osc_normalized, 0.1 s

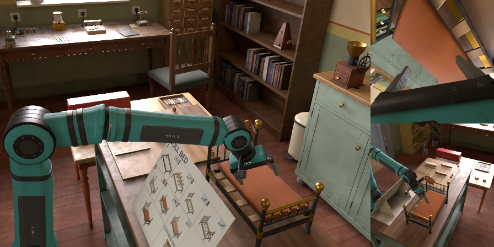R 751 -228 164, 50 -8 -86, -67 59 -45, 109. Base. Camera 13 -867 889, 49 72 -49, 83 -55 3

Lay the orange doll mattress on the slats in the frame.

[0.106, 0.001, -0.014, 0.078, 0.016, -0.160, -0.99, 0.000, 0.000, 0.000]
